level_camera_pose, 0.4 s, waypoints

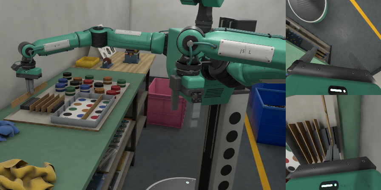R -537 505 1392, -1 100 0, -99 -1 15, 2. L 132 326 768, 0 100 0, 32 0 -95, 110. Base. Camera 594, 2 34 94, 100 -5 0
R366626598499600500401499515002 L533581442500600500532500405110 B500500500

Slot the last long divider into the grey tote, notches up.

R405622593500600500401500515000
